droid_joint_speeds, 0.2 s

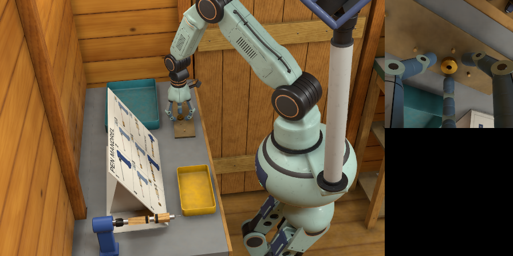R joints 45 41 107 9 28 -141, 326 -349 26, 0 0 -100, 4 100 0, 40, tips 0 -28 147, 24 14 147, -25 14 147. Torso joints 303. Base. Camera 406 1198 1219, -6 -77 -63, -99 10 -3

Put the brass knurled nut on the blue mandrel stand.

[0.00, 0.03, -0.01, 0.01, -0.02, -0.01, 0.71, 0.000, 0.000, 0.000, 0.000, 0.000, 0.000, 0.000, 0.000, 0.000, 0.000, 0.000, 0.000, 0.00]
